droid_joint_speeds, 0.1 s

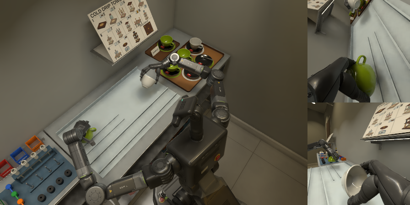R joints 94 50 -74 76 -32 54 150, 601 -145 167, -18 74 -65, 67 58 47, 93, tips 15 -8 123, 21 106 124, 3 94 125, -13 92 122, -28 94 107. L joints 82 68 -48 89 95 -74 -47, 571 395 105, 26 16 -95, -52 85 0, 95, tips 15 9 124, 21 -103 125, 4 -99 125, -12 -98 122, -28 -106 101. Torso joints 153. Base. Camera -156 489 1284, 43 -39 -81, -66 -75 0

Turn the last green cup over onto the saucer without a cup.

[0.09, 0.59, 0.10, 0.49, 0.10, 0.16, 0.18, 0.19, 0.000, 0.000, 0.000, 0.006, -0.014, -0.004, 0.000, 0.000, 0.000, 0.000, 0.011, 0.000, 0.000, 0.000, 0.000, 0.09, 0.21, 0.12, 0.80, 0.02, -0.11, 0.70, 0.16, 0.000, 0.000, 0.000, 0.000, 0.000, 0.000, 0.000, 0.000, 0.000, 0.000, 0.000, 0.000, 0.000, 0.000, 0.000, 0.000, 0.000, 0.000, 0.00]
